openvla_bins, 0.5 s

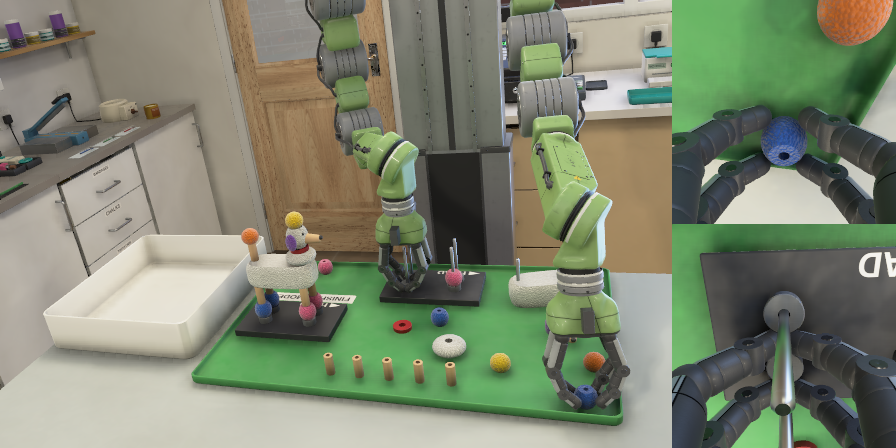R 138 111 1236, 15 90 40, 94 0 -35, 0, tips 19 -7 146, 18 8 146, -18 7 146, -18 -7 146. L 350 237 894, 11 98 15, 98 -8 -19, 17, tips 18 16 147, 18 -16 147, -18 -17 147, -18 17 147. Base. Camera 647, -15 -91 -40

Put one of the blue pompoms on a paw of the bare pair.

128 128 128 128 128 128 30 128 125 128 128 131 129 128 131 129 128 125 128 128 128 128 128 128 128 0 128 124 127 128 134 126 128 134 126 128 122 126 128 128 128
